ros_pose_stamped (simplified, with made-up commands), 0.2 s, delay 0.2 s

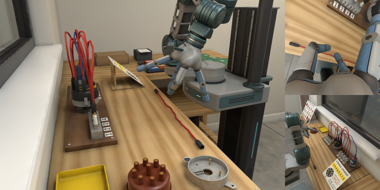R 399 264 1008, 37 -19 -91, -45 -89 0, 20, tips 0 -20 157, 124 0 138, 0 20 157, -124 0 138. Base. Camera 755 963 1283, -32 -88 -36, -94 34 -2
pose: {position: {x: 0.3994, y: 0.2638, z: 1.0076}, orientation: {x: 0.951, y: -0.224, z: 0.208, w: 0.051}}
gripper: {position: 0.0203}
thumb: {thumb_x: 0.0000, thumb_y: -0.0197, thumb_z: 0.1574}
index: {index_x: 0.1238, index_y: 0.0000, index_z: 0.1384}
middle: {middle_x: 0.0000, middle_y: 0.0196, middle_z: 0.1570}
ring: {ring_x: -0.1238, ring_y: 0.0000, ring_z: 0.1381}
base: {forward: 0.0000, left: 0.0000, turn_left: 0.000}

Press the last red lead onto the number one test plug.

pose: {position: {x: 0.3780, y: 0.3291, z: 0.9850}, orientation: {x: 0.983, y: 0.012, z: 0.177, w: 0.046}}
gripper: {position: 0.0204}
thumb: {thumb_x: 0.0000, thumb_y: -0.0199, thumb_z: 0.1575}
index: {index_x: 0.1242, index_y: 0.0000, index_z: 0.1388}
middle: {middle_x: 0.0000, middle_y: 0.0190, middle_z: 0.1570}
ring: {ring_x: -0.1231, ring_y: 0.0000, ring_z: 0.1385}
base: {forward: 0.0001, left: 0.0000, turn_left: 0.000}
